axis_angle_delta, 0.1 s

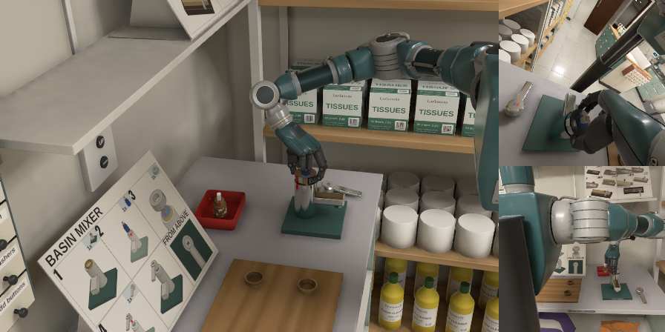R 473 -281 1017, 0 0 -100, -96 28 0, 50, tips 15 16 125, 24 82 126, 6 82 126, -10 40 66, -21 39 59. Base. Camera 211 978 1753, 27 -83 -48, -96 -28 -5

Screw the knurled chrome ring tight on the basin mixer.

position: -0.1 0.0 0.0; rotation: 0.01 0.01 -1.00 15.4; gripper: 3.6; thumb: 0.0 1.3 -0.2; index: -0.1 -0.9 -0.1; middle: 0.0 -0.8 -0.1; ring: 0.0 0.0 -0.2; little: 0.0 0.0 -0.2
base: 0.0 0.0 0.0
